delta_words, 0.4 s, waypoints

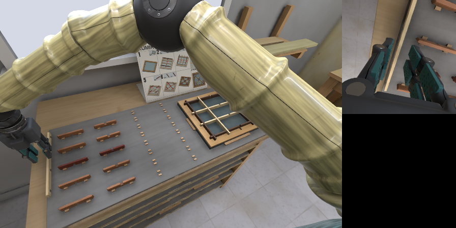R -419 537 292, 0 100 0, 89 0 45, 31. Base. Camera 621, 6 72 69, 100 -8 0

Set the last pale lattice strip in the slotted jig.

R right 1 down 44 near 1 close 7 B500500500
